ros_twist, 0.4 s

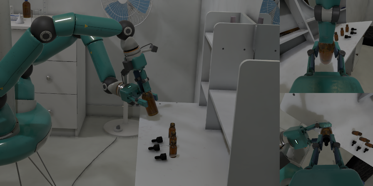R 619 -115 133, 34 5 -94, 59 -79 17, 21. L 640 -117 83, 70 -72 1, -69 -67 -28, 43. Camera 624 -1796 685, -1 95 -32, 100 2 3

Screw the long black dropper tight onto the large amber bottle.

right_twist: {linear: {x: 0.001, y: 0.000, z: -0.002}, angular: {x: -0.01, y: 0.00, z: 0.01}}
right_gripper: {position: 0.034}
left_twist: {linear: {x: 0.000, y: 0.000, z: 0.000}, angular: {x: 0.00, y: 0.00, z: 0.00}}
left_gripper: {position: 0.033}
